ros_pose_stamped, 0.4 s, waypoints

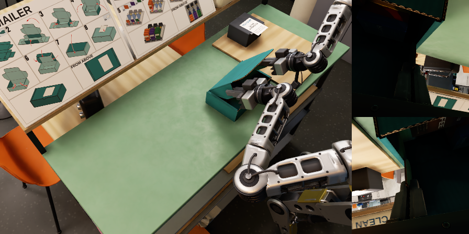R 481 -50 124, 83 -4 -55, 7 100 3, 2. L 486 151 125, 84 -1 -55, -1 100 -3, 2. Base. Camera 183 797 925, 38 -44 -81, -76 -65 0
right_pose: {position: {x: 0.4808, y: -0.0499, z: 0.1241}, orientation: {x: 0.037, y: 0.880, z: -0.002, w: 0.474}}
right_gripper: {position: 0.0022}
left_pose: {position: {x: 0.4862, y: 0.1509, z: 0.1249}, orientation: {x: -0.014, y: 0.880, z: -0.011, w: 0.474}}
left_gripper: {position: 0.0022}
base: {forward: 0.0000, left: 0.0000, turn_left: 0.000}

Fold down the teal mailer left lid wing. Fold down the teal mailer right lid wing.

right_pose: {position: {x: 0.4692, y: -0.0493, z: 0.1008}, orientation: {x: 0.035, y: 0.820, z: 0.000, w: 0.572}}
right_gripper: {position: 0.0004}
left_pose: {position: {x: 0.4743, y: 0.1516, z: 0.1024}, orientation: {x: -0.014, y: 0.820, z: -0.016, w: 0.572}}
left_gripper: {position: 0.0000}
base: {forward: -0.0001, left: 0.0001, turn_left: 0.001}
